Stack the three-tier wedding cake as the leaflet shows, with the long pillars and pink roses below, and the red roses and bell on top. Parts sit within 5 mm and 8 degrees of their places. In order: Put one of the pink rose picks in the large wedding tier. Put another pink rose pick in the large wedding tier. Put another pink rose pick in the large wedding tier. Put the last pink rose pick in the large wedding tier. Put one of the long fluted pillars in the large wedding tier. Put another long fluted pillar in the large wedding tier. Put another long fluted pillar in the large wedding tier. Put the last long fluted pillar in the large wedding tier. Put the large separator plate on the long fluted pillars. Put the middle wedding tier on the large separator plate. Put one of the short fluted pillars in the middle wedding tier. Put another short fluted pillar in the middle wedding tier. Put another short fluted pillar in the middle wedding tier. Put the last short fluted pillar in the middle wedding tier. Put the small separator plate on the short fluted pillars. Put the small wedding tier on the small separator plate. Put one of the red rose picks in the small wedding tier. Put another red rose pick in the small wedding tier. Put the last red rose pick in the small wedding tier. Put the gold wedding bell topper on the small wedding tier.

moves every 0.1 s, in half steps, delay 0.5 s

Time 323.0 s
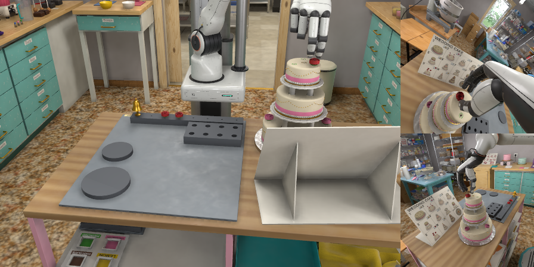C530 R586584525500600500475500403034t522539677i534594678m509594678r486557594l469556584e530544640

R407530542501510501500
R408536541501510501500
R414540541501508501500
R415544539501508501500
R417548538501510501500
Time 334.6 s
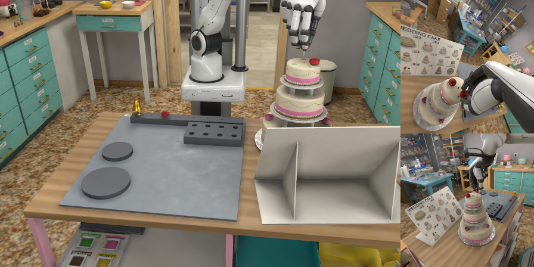C530 R582585539500600500437500423023t521544677i534589678m509588677r485561580l469559572e533543644

R497510503
R499510501
R499508501
R496508502
R496508502
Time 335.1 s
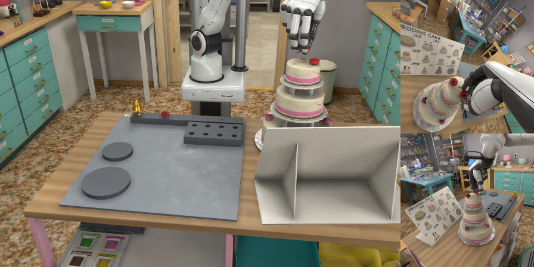C530 R582588538500600500436500423023t521544677i534589678m509587677r485561580l469559572e533543644

R499508501
R499506501t501505499i499497499m500499500
Rt500499500i500499500m500499500
Ri500501500m500501500
Rt500498500i500501500m500502500
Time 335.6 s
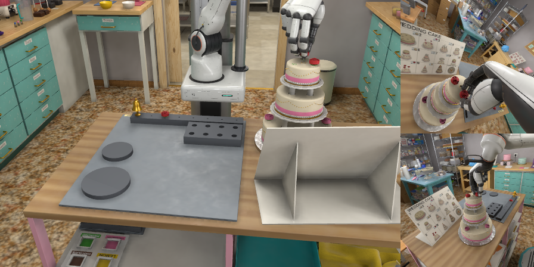C530 R582591538500600500436500423023t521544677i534589678m509587677r485561580l469559572e532543644

Rt500498500i500502500m500503500
Rt500497500i500503500m500503500
Rt500496500i500504500m500504500r500497504l501498504
Rr501495505
Rt501499500r500498508l501497508
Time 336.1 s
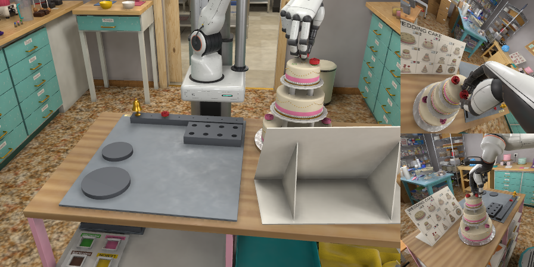C530 R582592538500600500436500423026t521542677i534591679m509588678r485561580l469559572e532543644

Ri499500499m500501500r500499505
Rm500501500r500500504
Rr500500503l501500502
Rr500500503l501500503
Rr500500503
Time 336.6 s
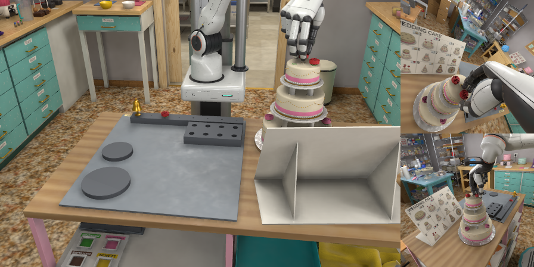C530 R582592538500600500437500423035t521538677i534595679m509594678r486557584l469557576e532543644

Rr500500503l500500503
R497496503
R497490503r500500502
R499482501
R499474501
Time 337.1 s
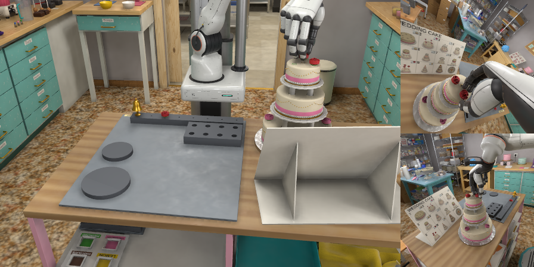C530 R582592538500600500436500423035t522538677i533595678m509595678r486557591l470556583e532543644

R494466503500498500500
R485456505
R469466510500496500500t500498500i500502500m500502500
R450496516501492499500
R430522523501488499500
R416538526500486500500
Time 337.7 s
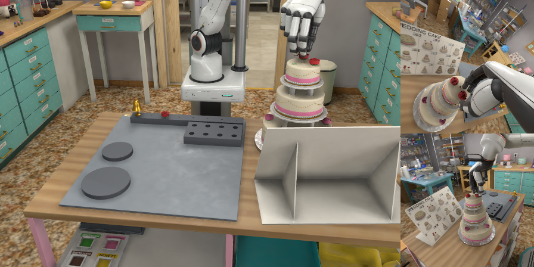C530 R582589538500600500436500423035t522538677i533595678m509595678r486557594l470556585e532543644

R409544528500484500500
R407548531500484500500
R407546531497484500500
R405548530497486500500
R406546528500486500500
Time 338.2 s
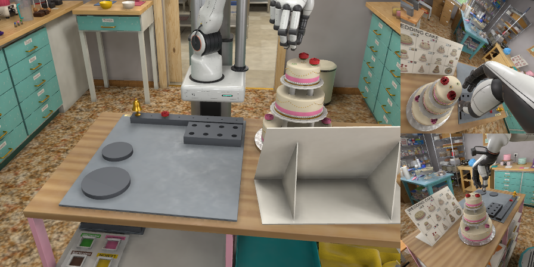C530 R572586541500600501442501419039t521537677i533597678m509596678r486557594l470556585e524538651

R406548528500484500500
R409546528499486501500
R408548530499486501500
R406548528500486500500
R406548528500486500500
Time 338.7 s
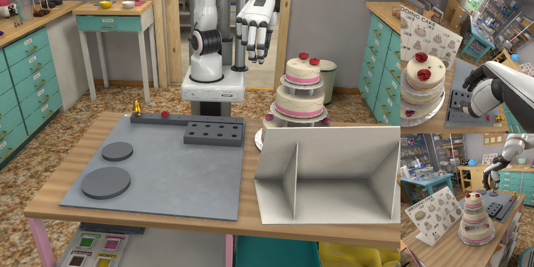C530 R547599548500600500455500411039t521536677i533597678m509597678r486557594l470556585e508533671

R406548528499484501500
R406548528499484501500
R408546527499486501500
R408548527499486501500
R409548528500486503500
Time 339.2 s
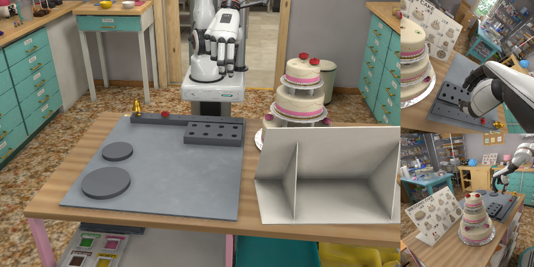C530 R522613556501600501469501405039t521536677i533597678m509597678r486557594l470556585e503534688

R412546528500486503500
R415546525500486503500
R416544524500486503500
R418544525500486500500
R418544525500488500500
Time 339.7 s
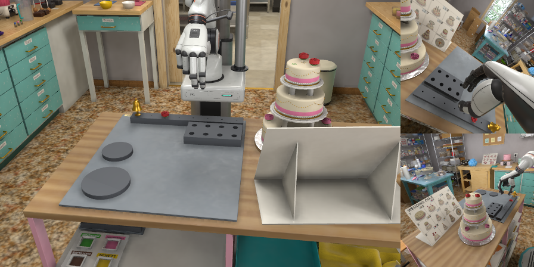C530 R497627563501600500484500401039t521536677i533597678m509597678r486557594l470556585e508535695

R425542523500488503500
R444530517500490503500
R465520511501494501500
R483510506
hold
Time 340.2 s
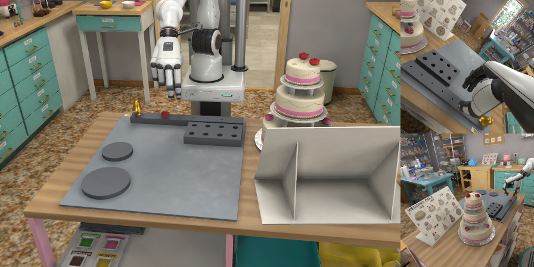C530 R474639570501600500498500400039t521536677i533597678m509597678r486557594l470556585e512534687

R500498500500500503500
hold
hold
hold
hold
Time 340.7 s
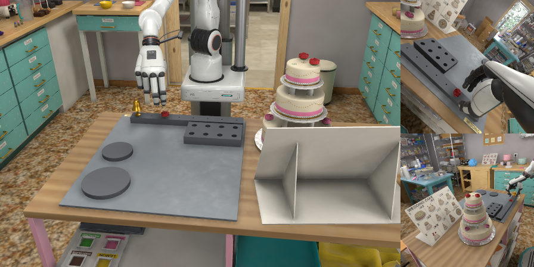C530 R460647574501600500506500400039t521536677i533597678m509597678r486557594l470556585e508533678

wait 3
R501500501
R503500500
hold
hold
R500500500
R506506497
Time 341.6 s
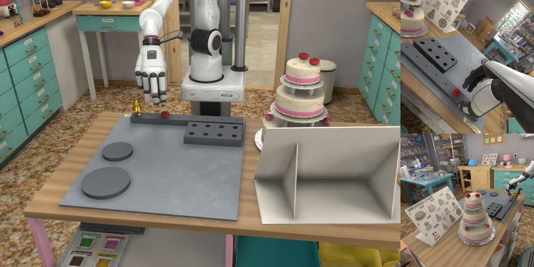C530 R460647574500600500506500400039t521536677i533597678m509597678r486557594l470556585e508533678

R511516491
R516526485
R518532484
R512534490
R503532497
R500526500
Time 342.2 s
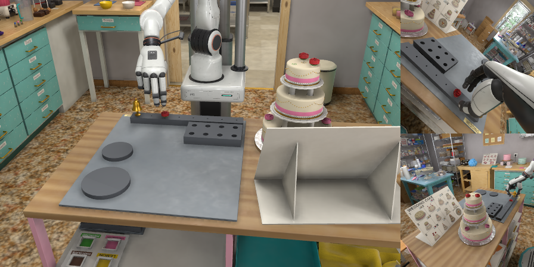C530 R461647573500600500506500400039t521536677i533597678m509597678r486557594l470556585e508533678

R499520501
R500510503
hold
hold
Rt500503500i500499500m500497500
